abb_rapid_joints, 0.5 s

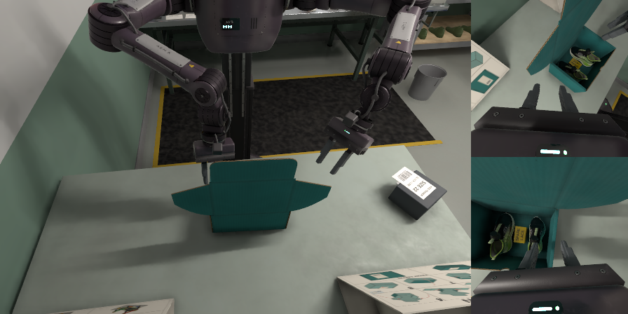R joints 96 25 -112 93 -65 -15 145, 556 -101 165, 33 -4 -94, 19 -98 11, 45. L joints 92 59 -99 94 -51 12 74, 586 215 243, 31 -45 -84, -82 -58 1, 39. Torso joints 874. Base. Camera 1066 -60 839, -66 3 -75, 5 100 -1
T_ROB_R: MoveAbsJ [95.5,25.3,-112.1,93.5,-64.7,-15.2,145.3], vmax, fine, tool0;
T_ROB_R: g_MoveTo 44.7;
T_ROB_L: MoveAbsJ [92.4,59.5,-99.1,94.3,-51.5,11.8,73.6], vmax, fine, tool0;
T_ROB_L: g_MoveTo 38.8;
Set_torso [874.5];
Set_base [0.0,0.0,0.0];

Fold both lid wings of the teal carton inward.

T_ROB_R: MoveAbsJ [100.9,49.4,-113.4,106.5,-51.5,-10.0,114.8], vmax, fine, tool0;
T_ROB_R: g_MoveTo 38.6;
T_ROB_L: MoveAbsJ [94.5,47.1,-103.3,69.3,-54.7,33.8,48.6], vmax, fine, tool0;
Set_base [0.0,-0.1,0.0];
